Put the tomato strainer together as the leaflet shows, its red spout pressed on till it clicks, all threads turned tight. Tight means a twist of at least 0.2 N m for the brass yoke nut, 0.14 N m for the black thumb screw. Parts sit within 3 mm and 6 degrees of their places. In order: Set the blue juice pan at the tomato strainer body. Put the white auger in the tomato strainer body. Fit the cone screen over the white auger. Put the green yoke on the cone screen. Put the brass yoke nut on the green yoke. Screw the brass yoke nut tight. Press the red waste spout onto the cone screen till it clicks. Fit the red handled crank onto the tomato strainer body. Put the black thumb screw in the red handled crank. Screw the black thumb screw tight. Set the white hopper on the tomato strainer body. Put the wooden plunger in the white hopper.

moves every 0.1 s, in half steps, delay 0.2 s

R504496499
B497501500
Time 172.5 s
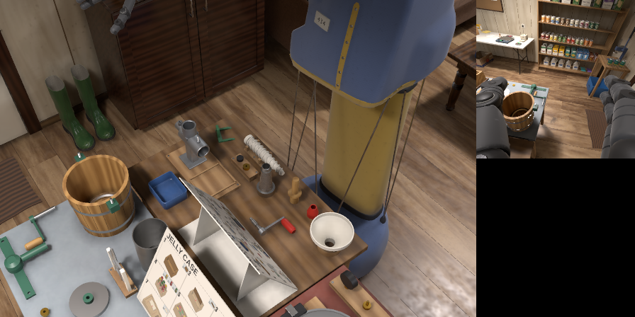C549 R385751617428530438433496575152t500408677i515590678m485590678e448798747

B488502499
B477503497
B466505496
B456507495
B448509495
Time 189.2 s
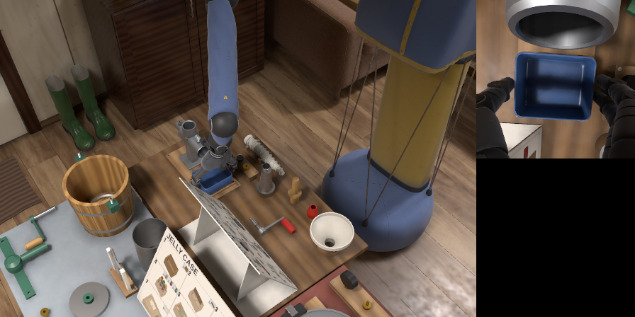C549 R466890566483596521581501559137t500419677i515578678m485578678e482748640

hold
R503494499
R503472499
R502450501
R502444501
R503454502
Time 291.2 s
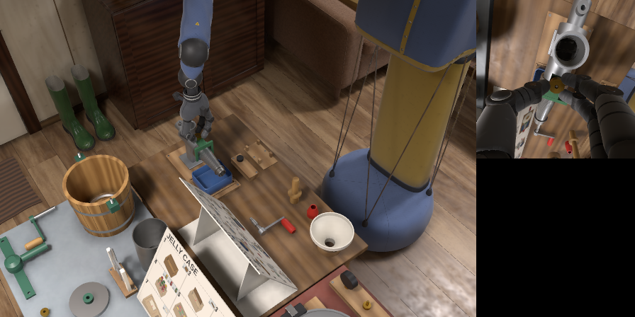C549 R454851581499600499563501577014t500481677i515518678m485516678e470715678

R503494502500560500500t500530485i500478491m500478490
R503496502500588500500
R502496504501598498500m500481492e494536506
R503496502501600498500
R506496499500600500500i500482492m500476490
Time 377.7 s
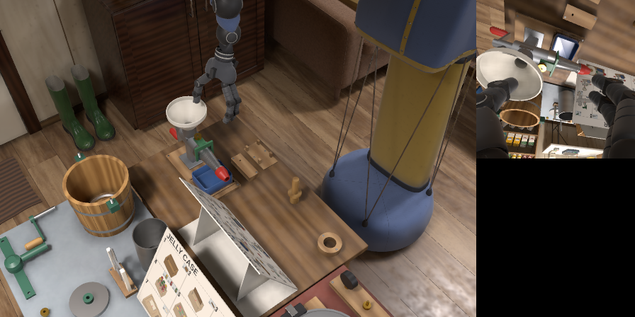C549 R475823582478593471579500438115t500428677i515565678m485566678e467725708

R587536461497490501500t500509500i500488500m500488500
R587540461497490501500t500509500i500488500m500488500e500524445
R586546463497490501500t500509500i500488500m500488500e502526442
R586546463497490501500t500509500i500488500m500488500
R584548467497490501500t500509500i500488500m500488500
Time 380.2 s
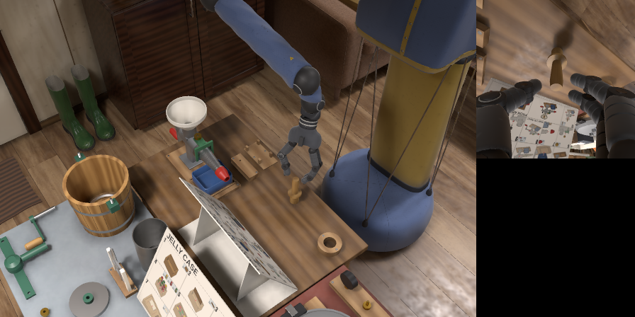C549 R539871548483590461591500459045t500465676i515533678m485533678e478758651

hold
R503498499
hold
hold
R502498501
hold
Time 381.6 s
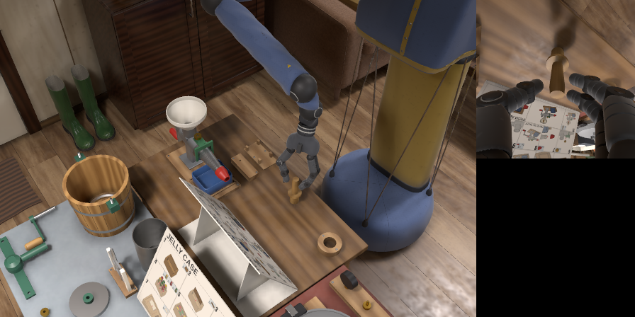C549 R539874547483590461591499459037t500470676i515530678m485529678e478760651

Rt500504500i500496500
Rt500504500i500496500m500495500
Rt500504500i500496500m500496500
Rt500504500i500496500m500495500
Rt500504500i500496500m500495500
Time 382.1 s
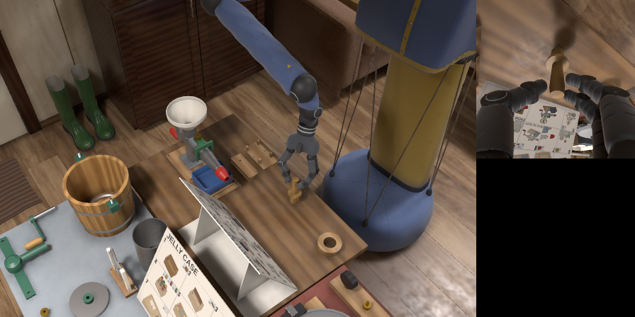C549 R539874547483590461591499459025t500476676i515524678m485522678e478760651

Rt500504500i500496500m500495500
Rt500501500i500496500m500495500
Rt500502499i500499499m500498499
Rt500509497i500494498m500494498
Rt500516493i500490496m500490495
Rt500517493i500488496m500488495
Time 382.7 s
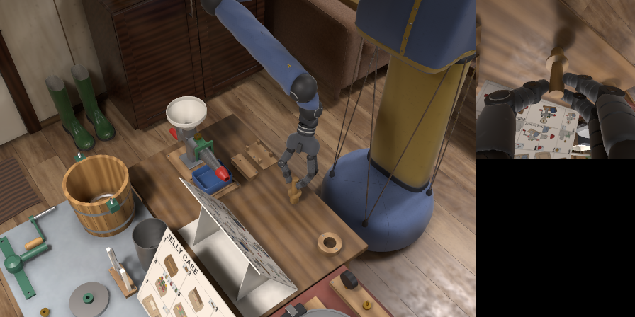C549 R539874547483590461591499459018t500479676i515520678m485517678e478760651

R502494501i500487496m500487495
R501474503
R494452506
R472438517500506500500
R444430530500514500500e478448548
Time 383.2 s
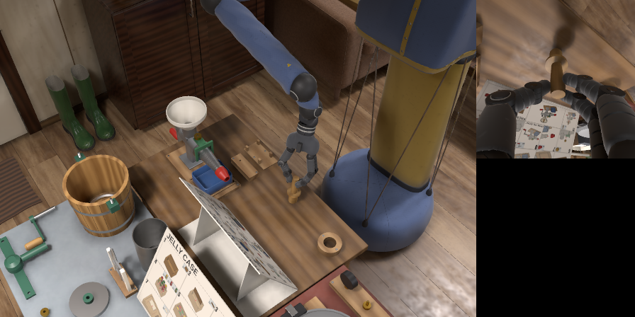C549 R538871548483590460591500459014t500481675i515520678m485517677e477757653

R433426537500516500500e476442558
R429424535502514501500
R430422531502512501500
R433422530502510501500
R433418530502510501500e484446568
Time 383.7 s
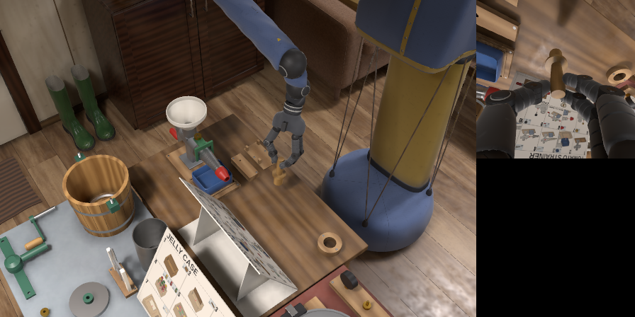C549 R522852556478590462586499449014t500481675i515520678m485517677e471742667

R433418530500508500500e487448568
R433418530500508500500e490452570
R434422536503508499500e493460569
R433416533502508501500e493460572
R432420534500506500500e497464570
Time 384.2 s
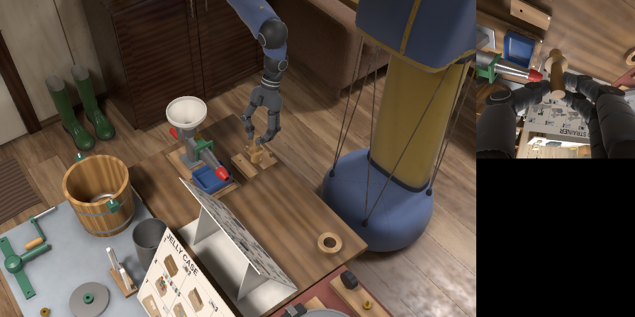C549 R502831565476590464581499442014t500481675i515520678m485516677e468728686

R432426539502506501500e499466571
R429426542502506501500e500468577
R428430544500508500500e503474576
R427434546500510500500
R423442548502510501500i500486495
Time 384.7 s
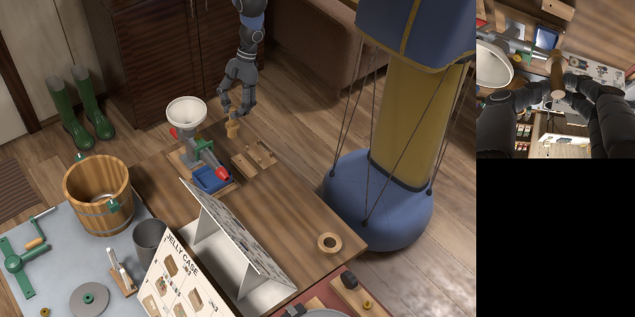C549 R482811575474590466578499437014t500481675i515520678m485516677e467719706

R419452547502512501500e506488561
R413476546500518500500e509472552
R412504543500522500500e507484540
R427538536499522502500e501512527
R443562529501520503500
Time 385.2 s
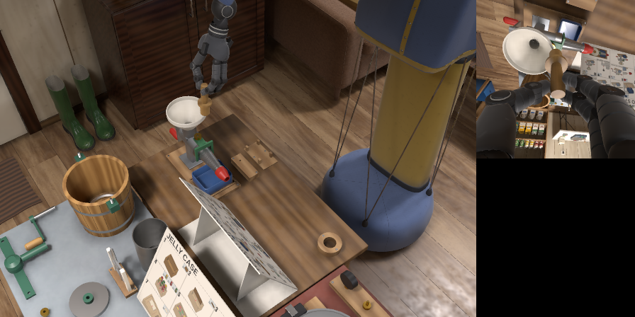C549 R459800588470591470569499428014t500481675i515520678m485516677e469713721

R462558521501516503500
R481542514500510500500
R495518508
R502504504499502502500
hold
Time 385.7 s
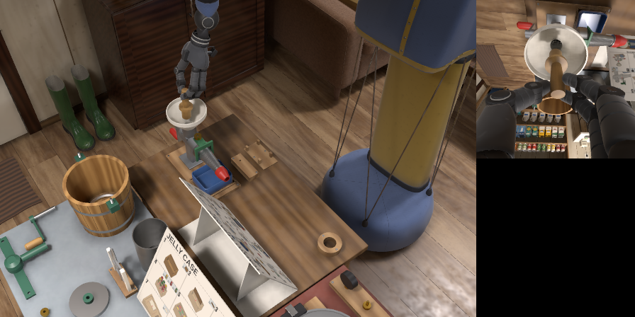C549 R446814594467591474558498419014t500481675i515520678m485516677e468719723

hold
hold
hold
R504496498
hold
R506494499
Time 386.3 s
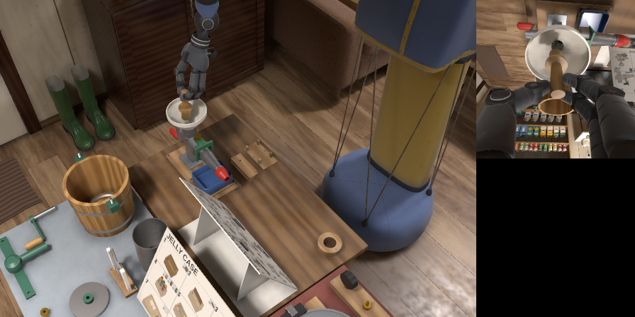C549 R446814595466590474558498419014t500481675i515520678m485516677e468719723

hold
hold
hold
R503498499501500498500
R500498500502500494500t500514495m500488496
R500498500500500493500
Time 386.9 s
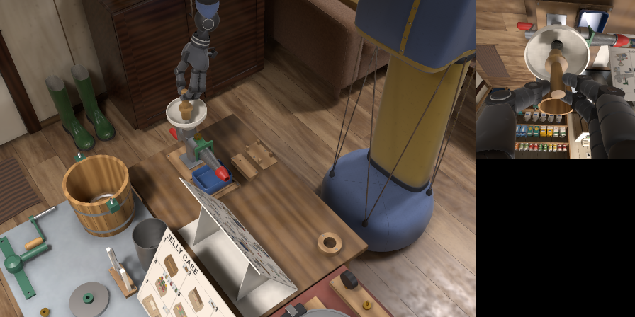C549 R446814594466590474558498419014t500481675i515520678m485516677e468719723

R500498500498500492500
R502504501
R503510499499500497500
R503518499
R503522499
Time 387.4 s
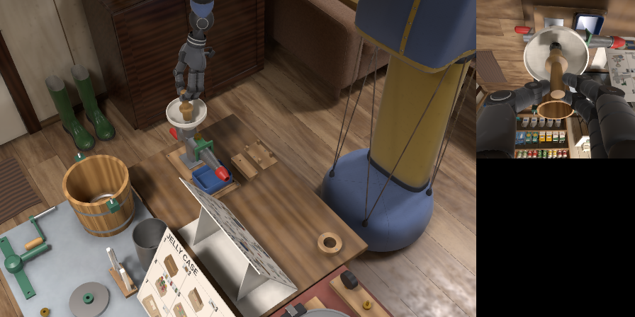C549 R446815595471592474558495419014t500481676i515519678m485516678e468721723

R503530499
R503536499e498516496
R504538501
R506536499
R504532501
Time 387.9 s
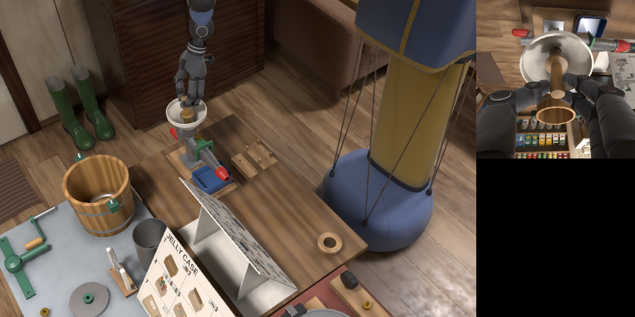C549 R446825594472592474558495419014t500481676i515519678m485516678e468724722

R503524499
R503516499
R504512501
R503506502
hold
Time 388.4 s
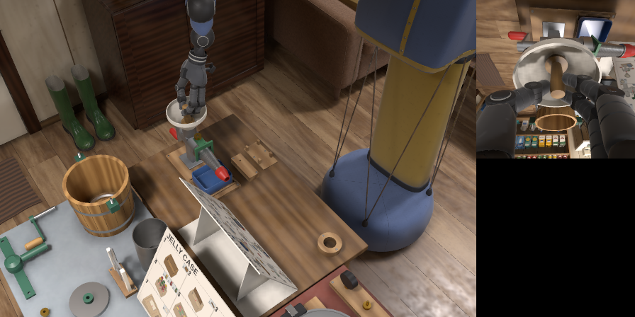C549 R446832594472592474558495419014t500481676i515519678m485516678e467728722

R504500501
hold
Rt500511496i500489496m500491497
Rt500504499i500496499m500497499
Rt500499500i500501500m500501500
Rt500498500i500502500m500502500
R503500499t500497500i500503500m500503500
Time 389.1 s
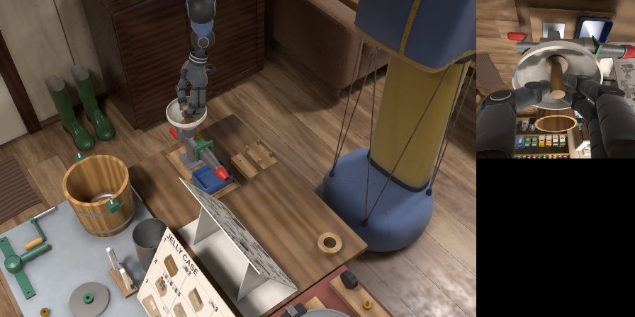C549 R446832594472592474558495419016t500480676i515520678m485517678e467729722

Rt500496500i500504500m500504500
Rt500490500i500510500m500512500
Rt500492500i500507500m500510500
hold
Rt500498500
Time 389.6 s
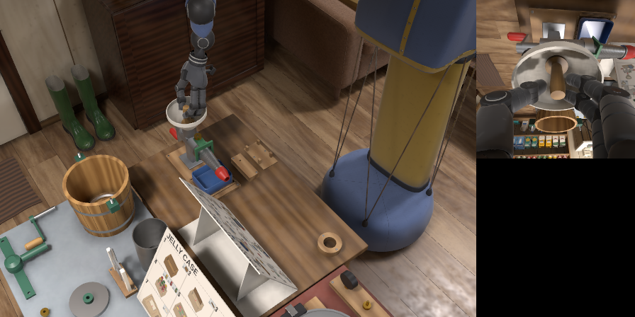C549 R446833594472592474558495419035t500471676i515529678m485527678e467729722

R504492501
R505476503
R510456507
R517442511e505474515
R523436513e506470513
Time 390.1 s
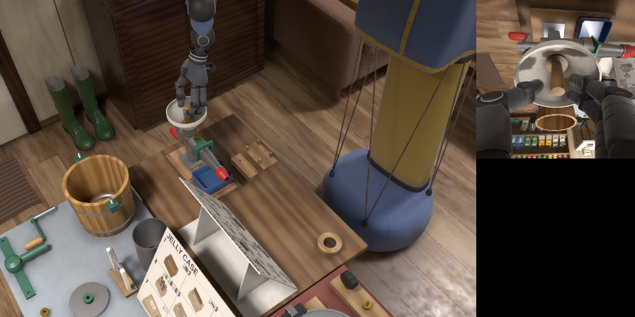C549 R446828595472592474558495419039t500469676i515530678m485530678e468727724

R536432521e507474526
R547432531e509474530
R551434536
R550440533e512464529
R538454522e511458519
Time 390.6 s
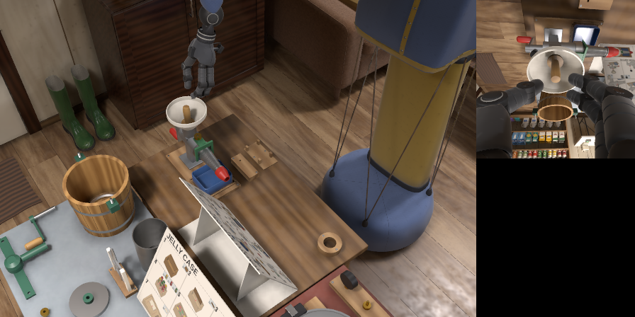C549 R456811602471592473558494419039t500469676i515530678m485530678e470718731

R526468515e508470513
R514484507e505488508
hold
hold
hold
